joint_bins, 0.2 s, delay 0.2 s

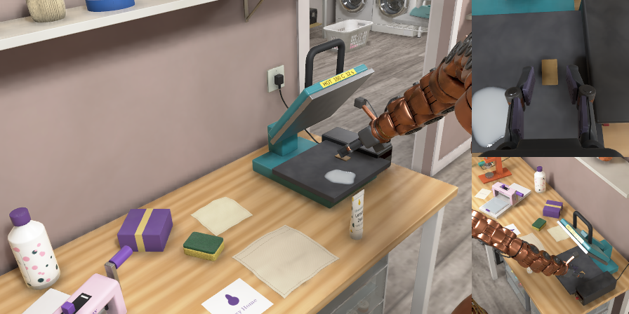R joints 1 20 32 16 -140 -8 -102, 714 -338 100, 74 2 -67, 2 -100 0, 42. Torso joints 585. Camera -3 600 726, 70 -52 -48, -63 -77 -8

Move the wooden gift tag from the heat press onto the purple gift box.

130 130 125 127 139 127 124 111 127
